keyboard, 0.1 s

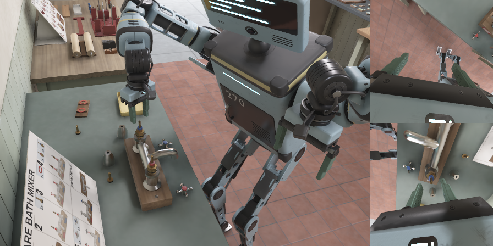R -120 657 867, 0 100 0, -67 0 -74, 45. L 296 508 532, 0 100 0, -62 0 79, 110. Base. Camera 850, 3 62 79, 100 -5 0

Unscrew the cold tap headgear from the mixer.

R> f12 w1
